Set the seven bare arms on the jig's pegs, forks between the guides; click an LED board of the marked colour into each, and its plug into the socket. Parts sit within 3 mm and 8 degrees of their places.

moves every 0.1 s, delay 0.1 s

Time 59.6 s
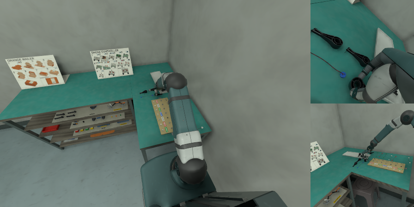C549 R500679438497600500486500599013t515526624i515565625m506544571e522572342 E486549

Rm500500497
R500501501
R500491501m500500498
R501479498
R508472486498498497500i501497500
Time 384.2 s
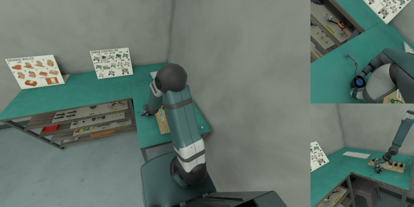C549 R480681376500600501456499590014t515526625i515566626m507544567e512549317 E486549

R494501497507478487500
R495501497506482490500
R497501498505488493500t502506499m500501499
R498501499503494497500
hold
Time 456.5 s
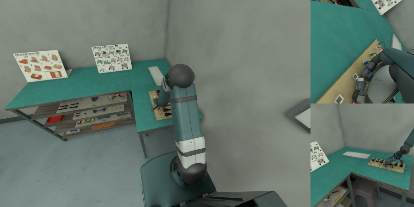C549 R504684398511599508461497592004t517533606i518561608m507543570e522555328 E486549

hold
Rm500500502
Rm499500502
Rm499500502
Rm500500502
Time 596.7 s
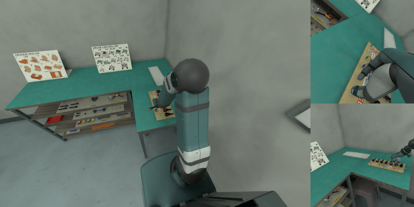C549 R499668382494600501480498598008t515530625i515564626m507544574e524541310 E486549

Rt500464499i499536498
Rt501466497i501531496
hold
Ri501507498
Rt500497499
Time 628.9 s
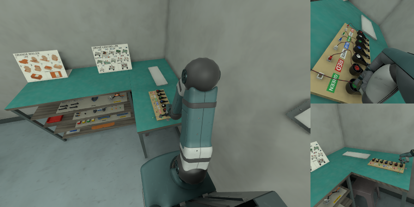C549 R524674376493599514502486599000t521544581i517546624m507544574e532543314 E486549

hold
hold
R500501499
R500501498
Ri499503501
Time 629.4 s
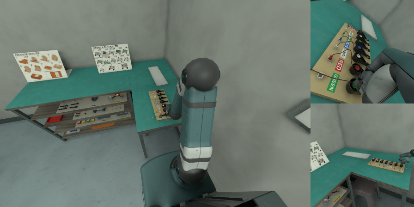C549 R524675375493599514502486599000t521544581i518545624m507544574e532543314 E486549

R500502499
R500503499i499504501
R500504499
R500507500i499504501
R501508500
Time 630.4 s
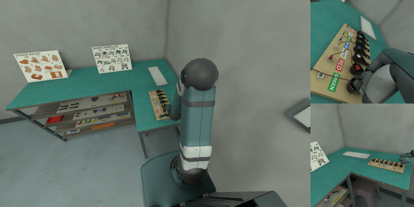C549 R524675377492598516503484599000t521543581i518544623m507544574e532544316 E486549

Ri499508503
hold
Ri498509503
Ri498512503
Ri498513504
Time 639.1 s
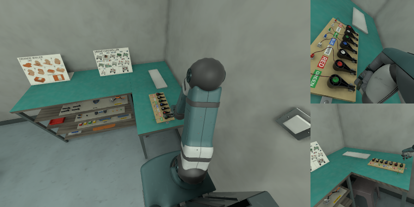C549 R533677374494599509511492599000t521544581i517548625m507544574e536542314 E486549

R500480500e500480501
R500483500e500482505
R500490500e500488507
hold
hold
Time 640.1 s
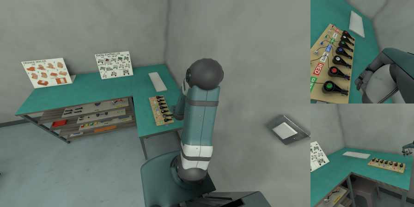C549 R533679374494599510511491599000t521544581i517548625m507544574e536544317 E486549

R481529500517495500500
R481531500518495500500
R485527498513496500500
R491521498506498500500
R496512499502499500500
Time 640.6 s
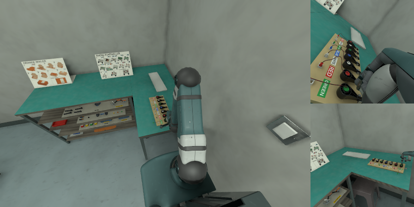C549 R526692375492594534503466594000t521544581i517548625m507544574e532565338 E486549

R498504500
hold
hold
hold
hold
R500502500
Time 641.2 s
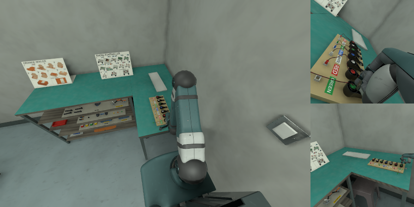C549 R524695375492593535502465594000t521544581i517548625m507544574e531569341 E486549

R500504500
R500504500
R500503500
hold
R500501500
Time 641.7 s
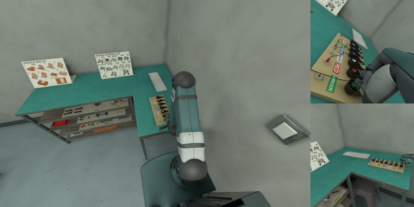C549 R524697375492593535502465594000t521544581i517548625m507544574e531571342 E486549

R500501500
R500501500
R500501500
hold
hold
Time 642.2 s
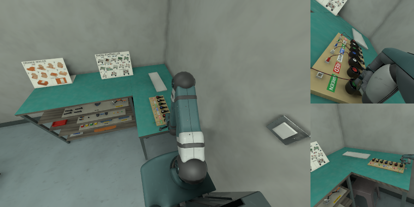C549 R524697375492593535502465594000t521544581i517548625m507544574e531571342 E486549

hold
R500500501
R500501501
R500502501
R500504500
R500506500
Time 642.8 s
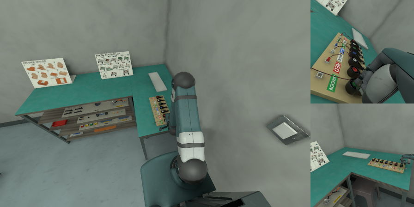C549 R524697375492593535502465594000t521544581i517548625m507544574e531572343 E486549

R500509500
R500511500
R500512500499500500500
R500513501i500499500
hold
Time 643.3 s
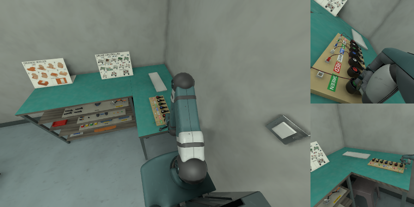C549 R524698376491592537503463593000t521544581i517549625m507544574e531573345 E486549

hold
R500514501
R500516500i500501500
hold
Ri500501501
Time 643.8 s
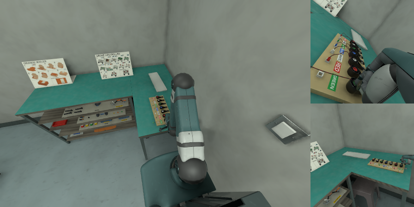C549 R524698376491592538503462593000t521544581i517548624m507544574e531574345 E486549

hold
hold
Ri500498499
hold
Ri500499500
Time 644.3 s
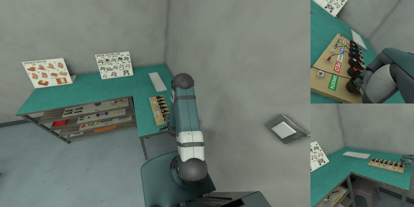C549 R524698375491592538503462592000t521544581i517550625m507544574e531574345 E486549

Ri500501500
R500516501i500499500
R500508500i500497499
R500498500i500499500
R496486501492498498500i501496499
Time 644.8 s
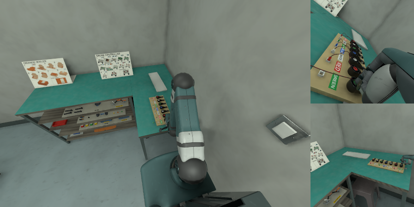C549 R524697374492593536502464593000t521544581i517549625m507544574e531572343 E486549

R491475501486496497500i501496499
R488475500482494495500i500498499
R488482501481493495500i499500500
R492491501486495496500i500502501
hold
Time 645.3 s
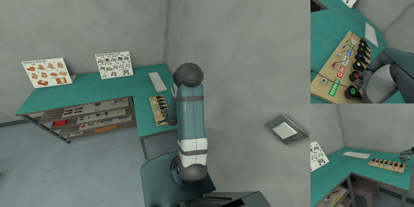C549 R520688374497599510492490599000t521544581i517548625m507544574e529552326 E486549

hold
hold
R500500500
hold
Rt499500501i499502501
Rt499499515i498515503
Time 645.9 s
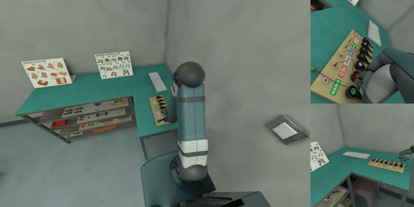C549 R519688373497600508491491599000t521544581i518548625m507544574e529551325 E486549

Rt497484537i497536504
Rt495456541i498549500
Rt496450528i500543496
Rt497458508
hold
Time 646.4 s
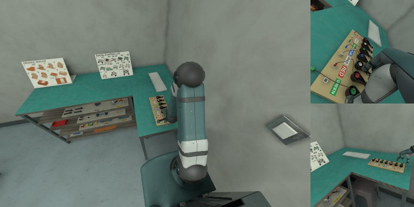C549 R519688373497600509491491599059t516497625i515600626m507544574e529552325 E486549

Rt499491498
hold
Rt500498500
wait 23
Rt500503501i500498501
R498500500t500516502i500487501
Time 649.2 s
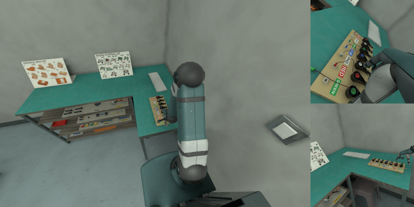C549 R519688373497600509491491599070t515488623i516602625m507544574e529552326 E486549

R497500499500500501500t500516501
R495500499i500489499
R493500499500499501500t500508499i500491499
R490501499499499502500t500512500i500489500
R487501499499499502500t500514500i500487500
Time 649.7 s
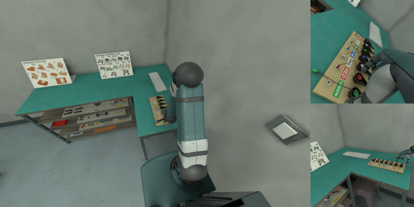C549 R516688373495600508491492599040t515508624i516583625m507544574e527552326 E486549

R486501499500499502500t500512500i500488500
R486502498500499502500t500510500i500488500
R485503498499499502500t500509500i500488500
R485504499499499502500t500509500i500495500
R485505499500499502500t500509500i500495500
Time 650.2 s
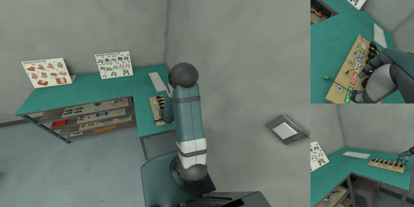C549 R509690372491599507489493599015t515524624i516566626m507544574e523553326 E486549

R487506499500499502500t500501499i500496499
R488508498499499502500t500504498i500491498m500500497
R488508499499499502500t500501500i500499500m499500500
R490508499t500505499i500498499m500500499
R492507499500499501500t500505500i500498500m500500497
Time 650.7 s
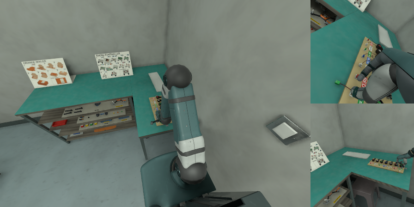C549 R503694371488599505487493599007t515530624i516561625m506544573e519557329 E486549

R493506499t500499500i500501500m500500501
R494505499500500501500t500501500i500499500m500499500
R496504500t500497501i500503501m500500503
R498503500t500502500i500499500m500500501
R499501500500500500500t500505499i500496499m500500497
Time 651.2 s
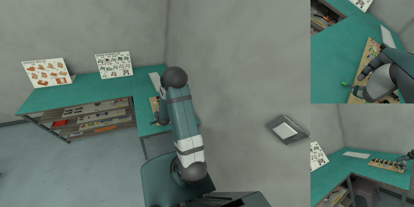C549 R500696371487599505487493599006t515531624i516561625m506543574e518559331 E486549

Rt500500501i499502500m500500501
Rm500500501
Rt500497501
R499501500t500499500i500502501
R496507500500500501500
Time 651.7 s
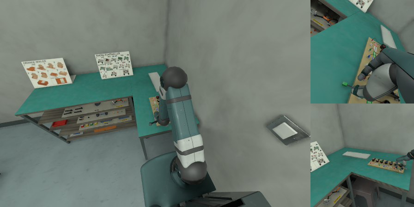C549 R500696371487599505487493599007t515531624i515563625m506544574e517559331 E486549

R492513500501500502500
R492516501
R494514501501500501500
R497512500
R499509500
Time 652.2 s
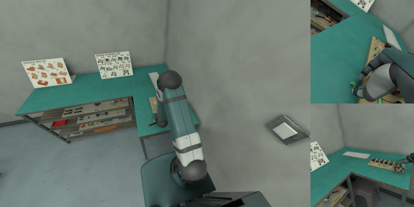C549 R497703371484599506487492599007t515531624i516563626m506544574e514565335 E486549

R499506500500500500500
hold
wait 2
Rt500505500i500494500
hold
Ri500494500
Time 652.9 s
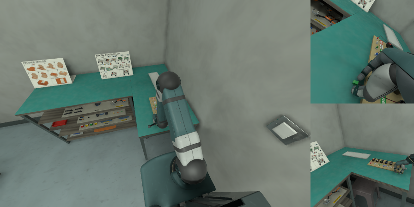C549 R496704372484599506487492599006t515531624i516562626m506544574e514567337 E486549

Rt500505500i501494500
Rt500505500i501494500
Ri501494499
Rt501503499
Rt501507497i501492497m500500498
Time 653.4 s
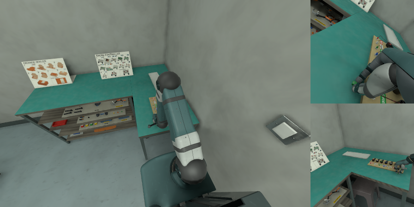C549 R496704372484599506487492599000t515536625i516555626m506544574e514567337 E486549

Rt501510496i501490496m500500497
Rm500500497
Rt501511497m500500497
Rm500500497
Rm500500497
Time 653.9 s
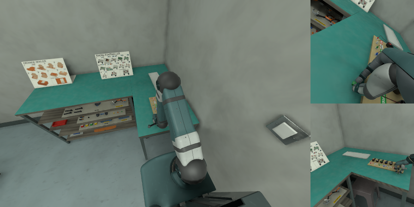C549 R496704372484599506487492599000t515536624i516553626m506544570e514567337 E486549

hold
Rm500500497
hold
hold
R501496500m500500497
R502490500500499498500
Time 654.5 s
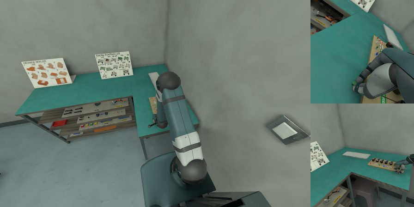C549 R497704371484599506487492599000t515536624i516553626m507544566e514567337 E486549

R506486501500495494500t501508498
R510487501500491490500t501503499i501497499m500501500
R515492502500488487500t501504499i501495499
R518497502500487485500t501506498i501494498m500501500
R512499501500491490500i501493497m500500499
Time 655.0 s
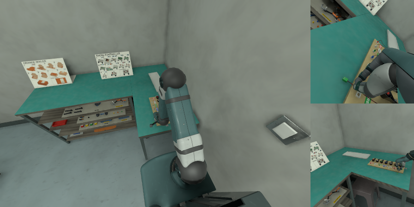C549 R503699372502600505469495595000t515540624i517550625m507545564e518560332 E486549

R505499501t501507498i501492497m500500499
Rm500500499
R500500500500500500500i501493498
R500500500t501502499i500498499
R498495500500501501500t501500500i500501500m500500501
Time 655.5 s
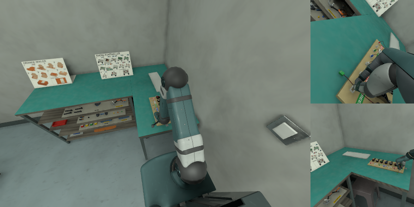C549 R504699372505600506466496594000t514540624i517550625m507545563e518560332 E486549

R495489499499503503500t501496500i500506501m500499505
R492485498498505505500t501493500i499511500m500499509
R490486497497507507500t501493500i499511500m500501507
R491491498497505505500m500500506
R495496499i499504500
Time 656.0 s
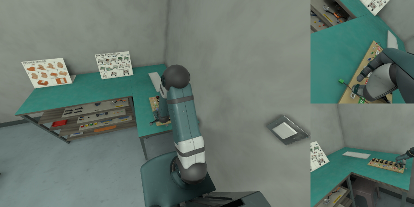C549 R500693371497600502474497597005t515532624i516561625m507545572e518555327 E486549

R499499500500501501500m500499503
hold
R500500500500500500500
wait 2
Rt500498501i500504501
Rt499487503i499516503
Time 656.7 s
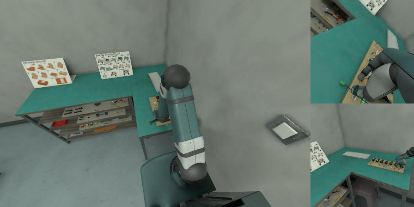C549 R500692371496600502475497597006t515531624i515563625m507544575e518554326 E486549

Rt499472502i499531501
Rt500463499i500537498
Rt501468496i501528495
hold
Ri500505499
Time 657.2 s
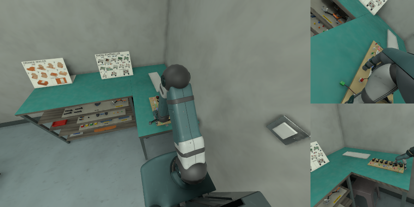C549 R500692371496600502475497597065t515493624i515603624m507544575e518554326 E486549

Ri500501500
Rt500499500
R500501500t500508502i500492502
R500511501t500517500i500482498
R500520503t500516499
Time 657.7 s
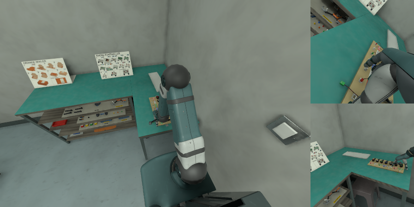C549 R500693371496600502475497597066t515491624i515601625m507544575e518556328 E486549

R500517503t500512495i500487491
R500507500t500510489i501488484
R500501499t500511485i501489487
Rt500511487i501490492
Rt501512492i501491498
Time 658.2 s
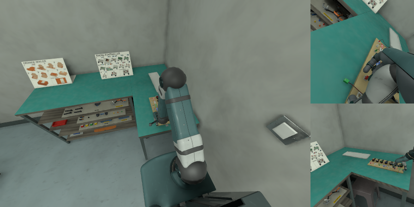C549 R500699372496600502475497597031t516514611i516576609m507544575e517560332 E486549

Rt501510497i501488500
Rt501511499i501489500
Ri501495500
Rt501505500i501497500
Ri500499499
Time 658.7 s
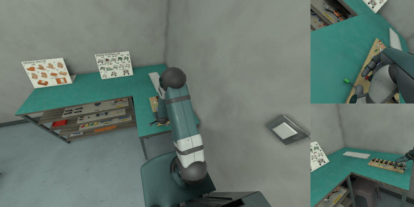C549 R500699372496600502475497597010t517528606i518563608m507544575e517560331 E486549

Rt500500498i501492496m500500498
Rt500495500i500499500m500500499
Rt500501499i500498499
Rt501509497i501495498m500500498
R498505500500502502500t500504501i499502501m500500501
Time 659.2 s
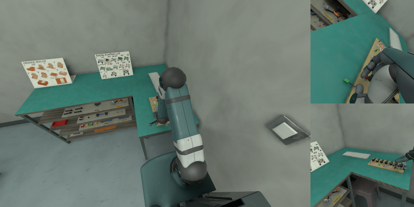C549 R500699372496600502475497597007t518529606i518560607m507544573e517560331 E486549

R495512501499505505500t500502500i500499500m499500500
R493518502499507506500t500498502i499505502m499500502
R493521501499507507500
R496519500499505505500m500500501
R498515500t500499500
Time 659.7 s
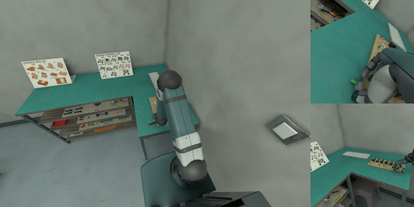C549 R497705372488599501483497599004t518533606i518561607m506544574e514566336 E486549

R500509500500501501500
R500503500
hold
hold
Rt500505500i501495500
hold
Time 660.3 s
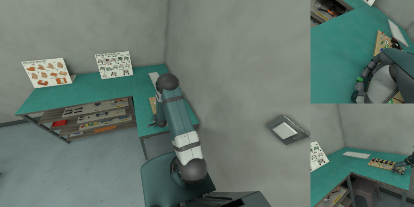C549 R497709372486599501486497599005t518532606i518562608m506544574e513571339 E486549

hold
Ri500495500
Ri500495500
Rt500497500i500500499
Rt500500499i500499498m500500499
